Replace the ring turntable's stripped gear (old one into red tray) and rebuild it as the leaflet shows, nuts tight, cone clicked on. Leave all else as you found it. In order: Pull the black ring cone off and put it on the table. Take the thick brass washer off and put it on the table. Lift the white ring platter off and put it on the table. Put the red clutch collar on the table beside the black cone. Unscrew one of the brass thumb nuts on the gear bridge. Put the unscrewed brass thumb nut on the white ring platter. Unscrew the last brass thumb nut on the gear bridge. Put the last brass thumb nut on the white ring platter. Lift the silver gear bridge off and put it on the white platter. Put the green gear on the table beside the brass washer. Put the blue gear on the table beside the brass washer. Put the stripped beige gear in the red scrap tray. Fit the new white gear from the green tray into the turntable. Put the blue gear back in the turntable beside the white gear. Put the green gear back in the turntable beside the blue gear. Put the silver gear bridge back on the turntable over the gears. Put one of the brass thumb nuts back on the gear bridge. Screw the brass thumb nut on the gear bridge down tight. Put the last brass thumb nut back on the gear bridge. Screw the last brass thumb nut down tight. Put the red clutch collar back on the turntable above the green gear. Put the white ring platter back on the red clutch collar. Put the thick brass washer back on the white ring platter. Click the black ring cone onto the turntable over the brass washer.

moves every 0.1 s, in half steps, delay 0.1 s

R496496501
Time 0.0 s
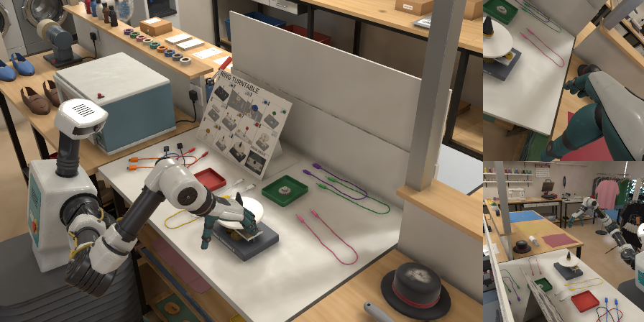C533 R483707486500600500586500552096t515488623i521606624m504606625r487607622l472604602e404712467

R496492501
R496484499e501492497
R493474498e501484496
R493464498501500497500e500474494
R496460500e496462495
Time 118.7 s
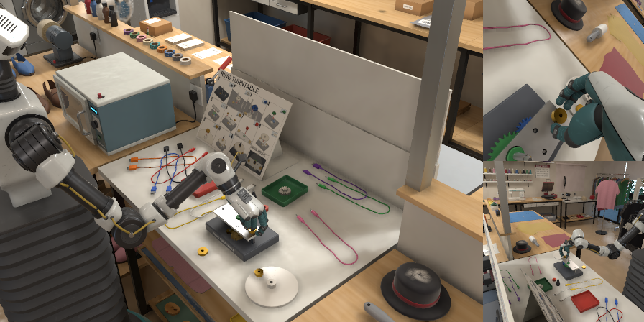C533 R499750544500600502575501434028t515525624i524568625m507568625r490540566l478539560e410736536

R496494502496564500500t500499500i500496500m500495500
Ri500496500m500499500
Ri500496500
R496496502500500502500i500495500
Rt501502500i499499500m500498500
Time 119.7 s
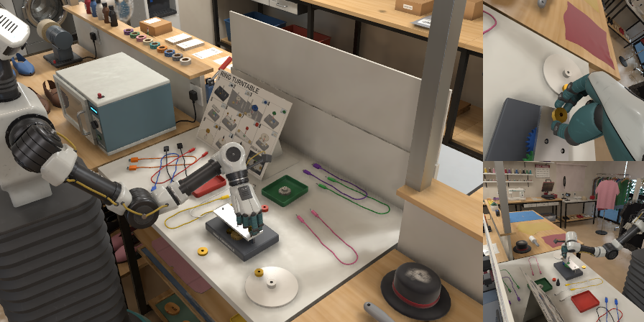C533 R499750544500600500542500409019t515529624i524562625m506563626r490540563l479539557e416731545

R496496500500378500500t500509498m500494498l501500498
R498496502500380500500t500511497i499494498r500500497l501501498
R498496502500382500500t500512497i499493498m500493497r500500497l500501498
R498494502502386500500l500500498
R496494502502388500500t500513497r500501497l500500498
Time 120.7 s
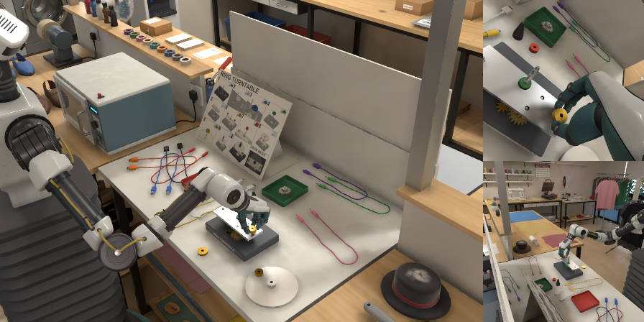C533 R498750544500600499565501576018t515529624i524561625m506562625r490541557l478541552e413723495

R500494500502398500500
R500496500502396500500
R500496500502408500500t499508498i499497499m500496499
R500494502500436500500t499501500i500499500m500499500
R500494502500468500500t499498500i500501500m500502500
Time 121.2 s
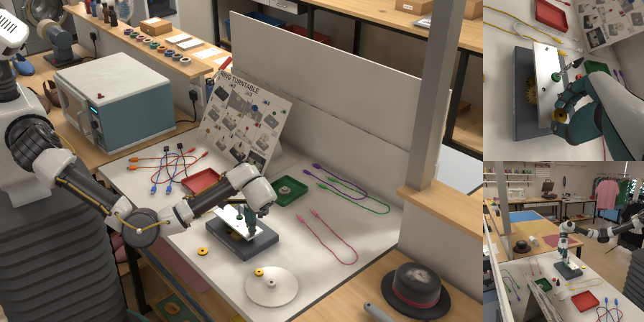C533 R498750544500600500482500598018t516529624i524561625m506562625r490543556l478542551e428715510

R498496502500498502500t499496500i500503500m500504500
R498496500498530502500i500504500m500505500
R496496498498566500500t499498500
R494496498498592500500i500503500m500503500r500499501l500499501
R494496500500602500500t500501500i500502500r500498504l500498504
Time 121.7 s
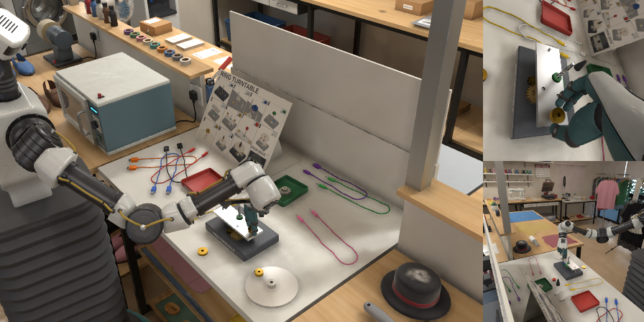C533 R499750544500600499499501600028t515524625i524566625m506567625r490543556l478542551e423718503

R496496502500602498500i500502500r500499504l500499503
R498498504500602498500r500499507l501499505
R498498504500600498500i500501500
R500498504500602498500r500499505l500500503
R500498502500606500500r500500502l500500502
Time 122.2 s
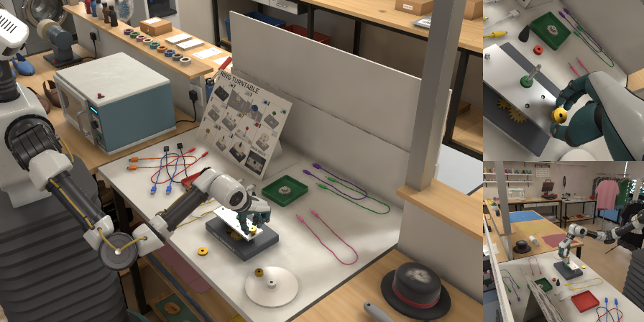C533 R498750544500600500579500562028t515525625i524568625m506568625r490540564l478540557e410727498

R500496500500608500500r500500502
R498496500498614500500
R498498502496616500500
R498498502498618502500l501499501
R498498502498620502500t500506500i500496500m500495500
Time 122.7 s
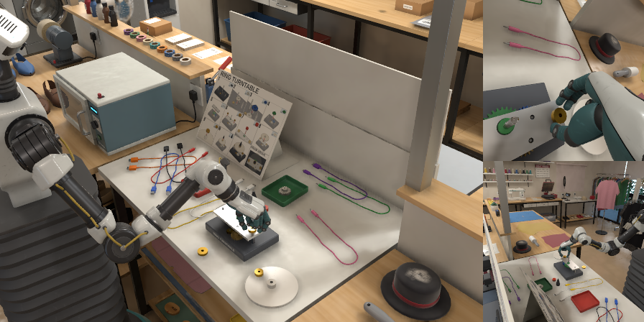C533 R498750544500600501598500478028t515525625i524568625m506568625r490540566l478540558e407737521

R498498502496622502500
R496498502496618502500t500506500i500496500m500495500
R496496502496578502500t500500499i500495500
R496496502498532502500m500500499
hold
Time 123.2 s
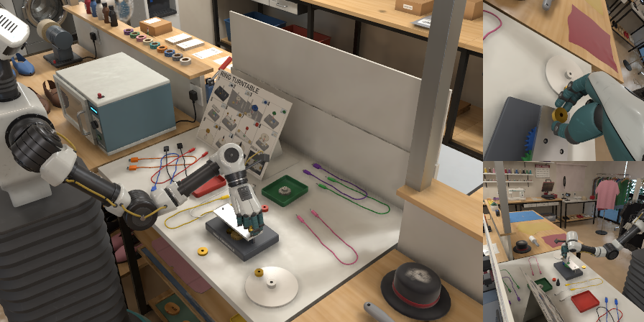C533 R499750544500600500537500407021t514528625i524564625m507565626r490540566l479539559e416730545

Rt501508499i499499499m500497499r500500499
R496496502t501513498i499497499m500494499r500500497l500500498
Rt501509498i499498499m500496499l501500497
R498496502500496500500t501510498i499496499m499495499r500500497
R498496500500456500500t501510497i499495498m499495498r500500497l501501497
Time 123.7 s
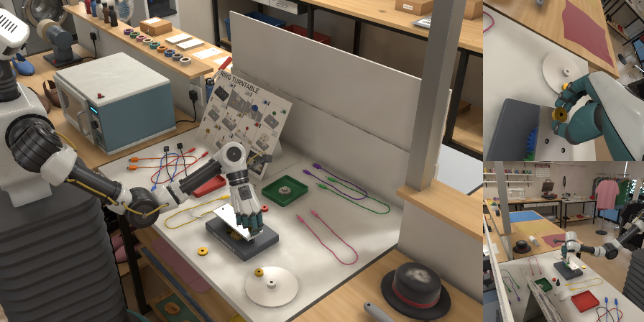C533 R498750544500600500535500406019t515530624i524563625m507564625r490540564l479539558e417729546

R498496500500408500500m500494498r500500497
R496496500500382500500t501511497i499494498r500500497l500500498
R498496500500376498500t500512497r500500497l500500498
R498496502500380498500t499513497m500494498l500500498
R498494502502384500500t499515496i499494499r500501497l500501498
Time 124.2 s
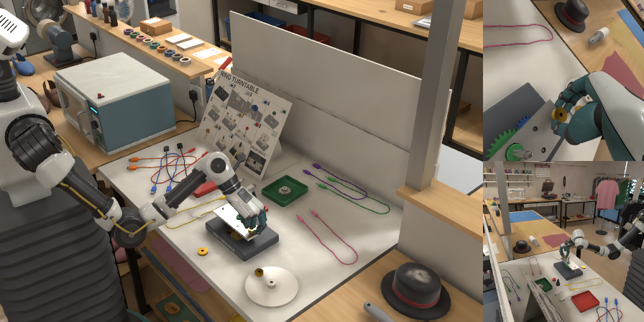C533 R498750544499600500589500455018t516529624i524563625m506563625r490540560l479540554e409737530

R498494502502386500500l500501498
R498496502502390500500
R498496502502392500500i499494498r500501499l500501499
R500496502502396502500
R500496502502400502500
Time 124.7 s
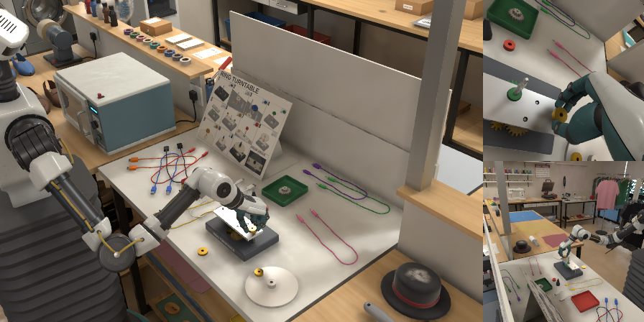C533 R498750544500600499585500552018t515530624i524563625m506563625r490541557l478541551e410728499

R500494502502402502500r500502499
R500494502502402500500
R500496500502400500500
R500496500502398500500
R500494502502404502500
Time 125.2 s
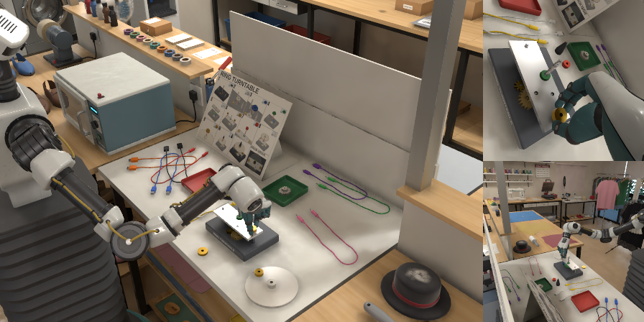C533 R498750544501600499513501599018t514530624i524563625m506563625r490543556l478542551e422718502

R500490504500436502500
R498488504
R498488502
R496490502500500500500
R496494502
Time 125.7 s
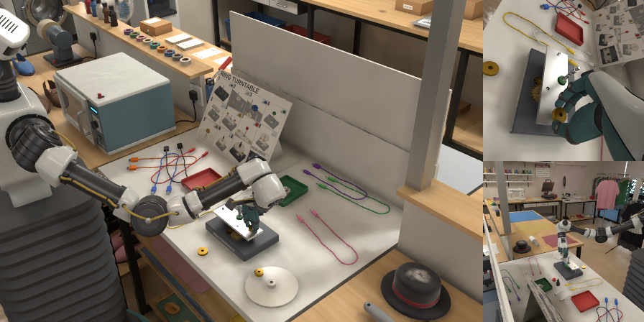C533 R499749544500600500467500594018t514530624i524563625m506563625r490543556l478542551e432712515

Rt500514496m500493497
hold
hold
hold
R494496498
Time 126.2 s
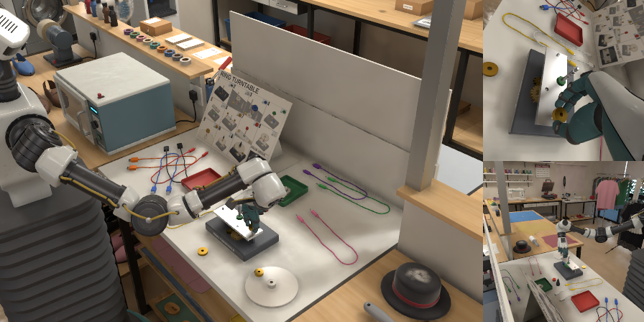C533 R499749545500600500467500594018t513530624i524563625m507563625r490543556l478542551e432712516

hold
R496494500
hold
hold
hold
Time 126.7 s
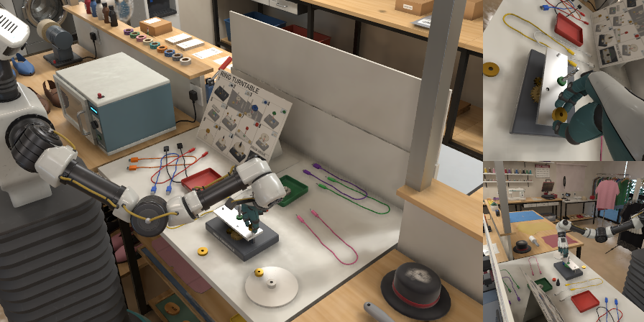C533 R498748544500600500467500594018t513530624i524563625m507563625r490543556l478542551e432712515

R501482488500506500500m499492496
R508470473500512500500
R520470441500528500500
R530480418500544500500
R537488398500558500500
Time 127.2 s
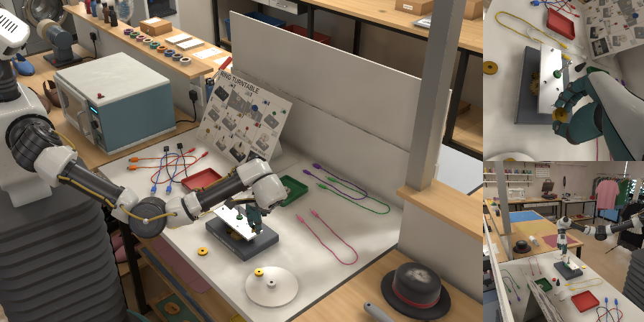C533 R502744536500600500480500598018t513530624i524563625m506563625r490543556l478542551e432709510

R540492397500566498500
R538498396500572498500
R537504400498574498500
R537518404498572500500
R535536410500568498500
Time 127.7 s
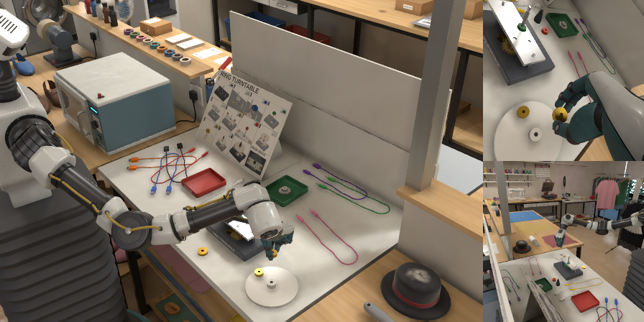C533 R513745509499600500540500592018t513530624i524563625m506563625r490543556l478542551e427704492

R527560428500560498500
R518576449498550498500
R508576476498532500500
R501562492498516498500
R496540502498506498500
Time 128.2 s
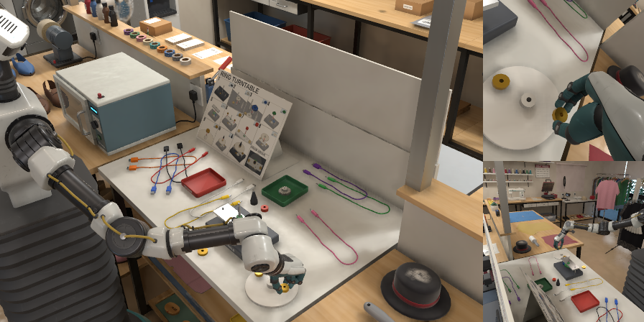C533 R519762495499600500574500567018t513530624i524563625m506563625r490543556l478542551e423707489

R494524504
R496508504
hold
R496496502
hold
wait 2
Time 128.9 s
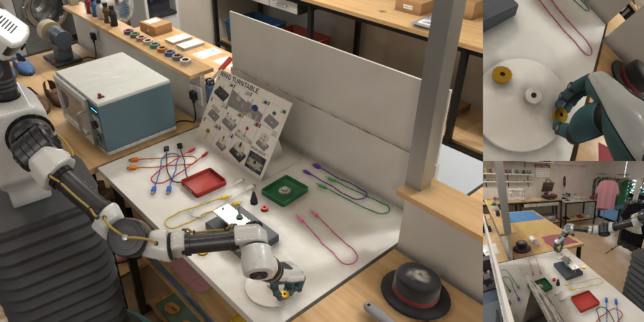C533 R518767495500600500575500566018t513530624i524563625m506563625r490543556l478542551e423709491

hold
R496494504
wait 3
Rt501507498i500497499m500496498
R496494502t500501500i500499500m500499500
Rt500498500i500502500m500502500
Rt500496500i500505500m500504500
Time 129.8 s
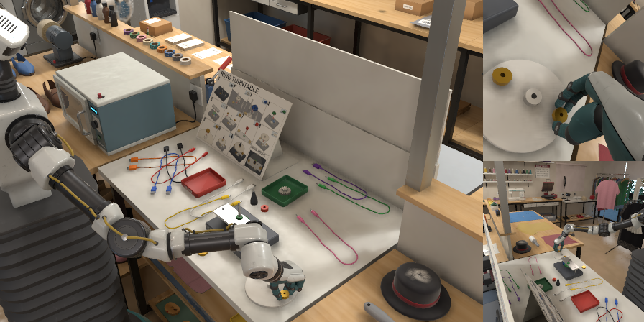C533 R518767495500600500575500566020t514529625i524563625m506564625r490543556l478542551e423709491

Rt500493500i500508500m500508500r500499502l500499501
Rt501494500r500497503l501497503
Rt501497500m500503501r500499505l501498505
Ri500501500r500499503l500499503
R496484502t501490500i500510500m500510500r500500502l500500502
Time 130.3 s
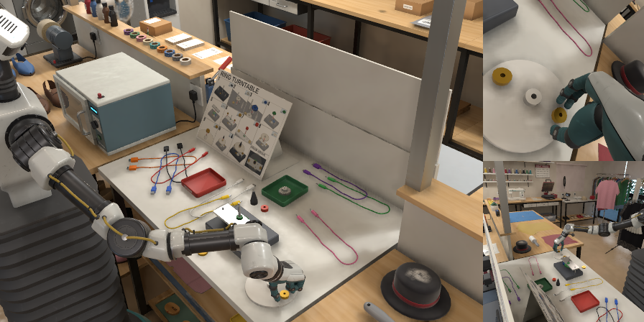C533 R518766495500600500575500566034t514522625i524571625m506571625r490541560l479539555e423709491

R496466502t501482500i500518500m500518500r500500502l500501503
R494440504r500500502
R491416509l500500503
R489400519500502500500r500500502
R482400531
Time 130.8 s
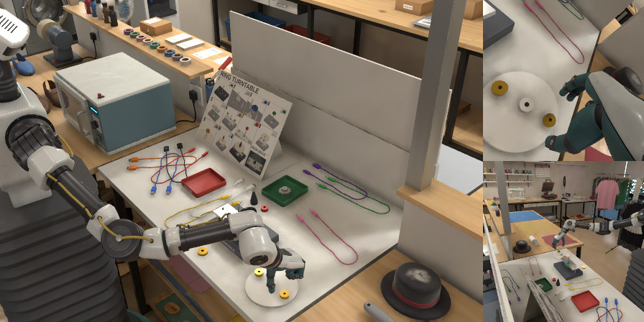C533 R518754496500600499576500565069t515505625i524589625m506589626r490541563l478540558e421706486

R475410546r499500502l501500501
R467422562
R463436573502502500500r500500502
R456452585r500499501
R453468589
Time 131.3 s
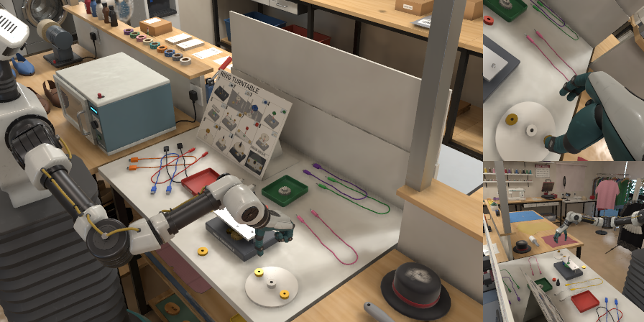C533 R511734511501600500577500564070t515504624i524589625m506589626r490541565l479539560e417699476

R453480591500502502500
R453490593
R455494595
R455498595500502500500
R453500595
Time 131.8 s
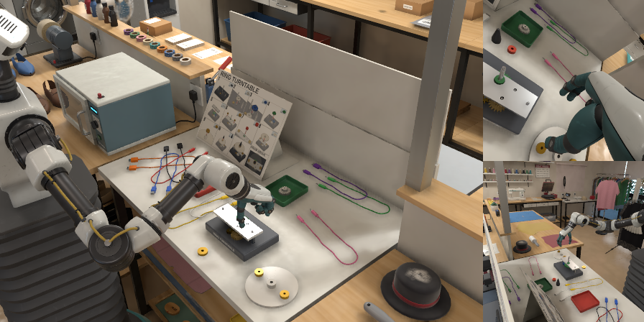C533 R499730534500600500578500563070t515504624i524589625m506589626r490540566l479539560e415706479

R453502593
R453504591
R460510579500500500500
R472516556
R484516531
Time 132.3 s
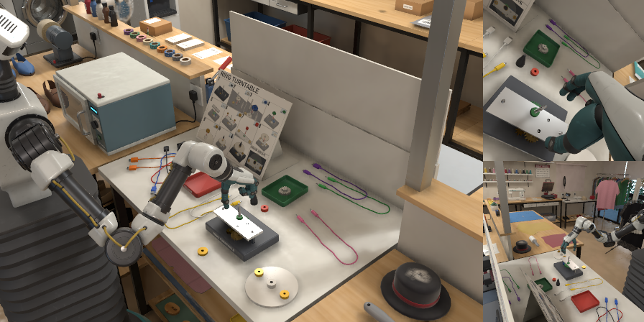C533 R488732557500600500578500562070t515504624i524589625m506589626r490540566l479539560e414727503

hold
hold
hold
hold
hold
hold
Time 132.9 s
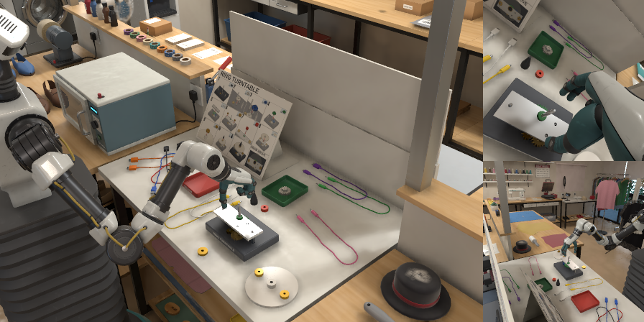C533 R487734559500600500578500562070t515504624i524589625m506589626r490540566l479539560e413730508

hold
R500498502
hold
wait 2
R498514502500502500500
R498532502
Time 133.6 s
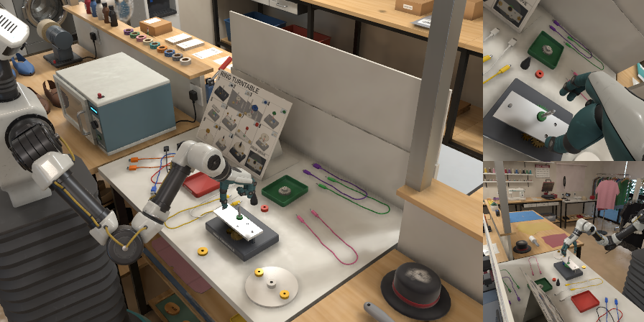C533 R487736559500600500578500562070t515504624i524589625m506589626r490540566l479539560e412731509

R496548500
R496554500
R498558500
R498552502
R498542502
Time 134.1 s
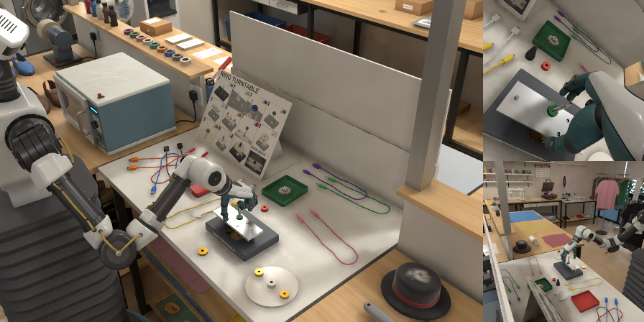C533 R487748559500600500579500562070t515504624i524589625m506589626r490540566l479539560e407735509

R498528502
R498514502
hold
hold
Rt500505500i500495500m500495500
hold
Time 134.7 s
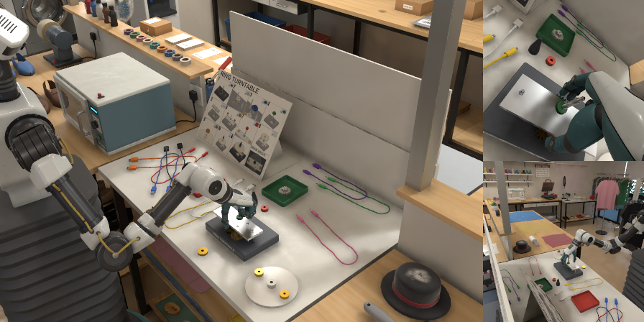C533 R487754559500600500579500562070t515504624i524589625m506589626r490540566l479539560e404737510

Ri500495500m500495500
Rt500504500i500495500m501500500
Rt500499500i500495500
Ri500495500
Ri500495500
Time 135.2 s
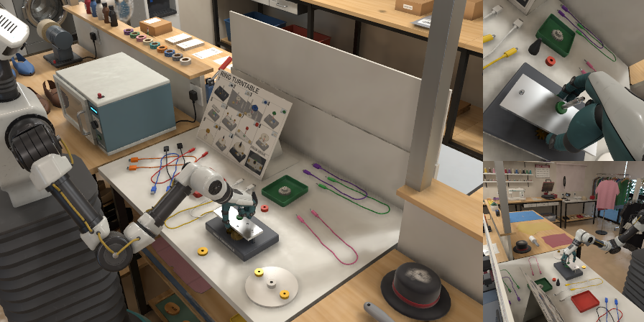C533 R487754559500600500579500562060t515509625i524581625m507585626r490540566l479539560e404737510

Rt500501500i500499500m499499500
Rt500509499i499497499m499495499r500500499l500500499
Rt501518499i499493499m499491499r500500497l500500497
Rt501523498i499490499m500490498
Rt501520498i499488499r500500497l501500497
